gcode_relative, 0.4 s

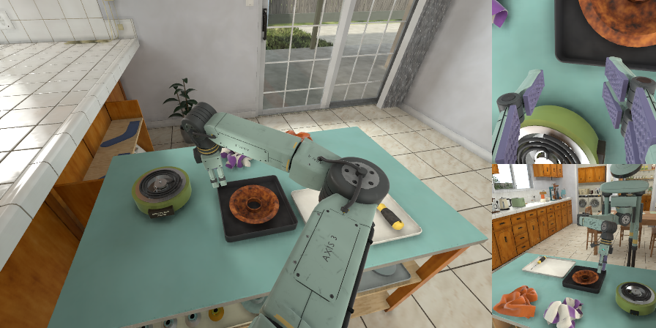R 779 -149 140, 24 -16 -96, -96 13 -26, 60. Base. Head -22 40. Camera 235 -32 642, 71 -29 -64, -37 -93 0

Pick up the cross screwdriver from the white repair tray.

G91 G1 X-51.7 Y-97.7 Z3.5 A-9.5 B-1.2 C15.8 S60.4
